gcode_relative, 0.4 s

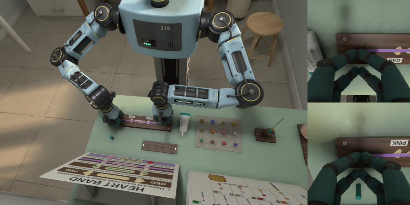R 412 -162 34, 0 0 -100, -10 100 0, 0, tips 18 -4 132, 19 10 132, -19 5 132, -19 -6 132. L 351 63 35, 0 0 -100, 10 -100 0, 0, tips 19 5 132, 19 -10 132, -19 -5 132, -19 6 132. Base. Camera 726 203 862, -46 -22 -86, -26 96 -10

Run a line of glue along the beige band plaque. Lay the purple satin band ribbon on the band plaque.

T1 G91 G1 X0.0 Y0.0 Z0.0 A0.0 B0.0 C0.0 S0.3
T2 G91 G1 X0.5 Y0.5 Z-0.6
